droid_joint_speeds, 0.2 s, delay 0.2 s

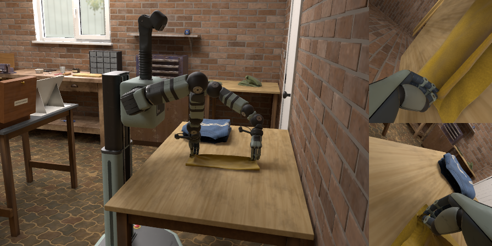R joints 115 4 37 126 -2 11 -84, 293 47 822, 1 0 -100, -9 100 0, 0, tips 15 40 101, 18 49 105, 3 44 103, -11 42 102. L joints 93 14 48 51 14 -47 -104, 606 75 822, 0 -3 -100, -9 100 -3, 0, tips 13 -42 101, 19 -48 106, 3 -45 105, -10 -40 102. Torso joints 705. Base. Camera 596 -1590 1438, -20 94 -26, 98 21 2

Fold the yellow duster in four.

[0.11, 0.01, 0.04, 0.05, 0.02, -0.08, 0.04, 1.00, 0.000, 0.000, 0.000, 0.000, 0.000, 0.000, 0.000, 0.000, 0.000, 0.000, 0.000, 0.000, 0.11, 0.04, 0.00, 0.12, 0.02, 0.03, 0.02, 0.99, 0.000, 0.000, 0.000, 0.000, 0.000, 0.000, 0.000, 0.000, 0.000, 0.000, 0.000, 0.000, 0.000, 0.000, 0.000, 0.00]
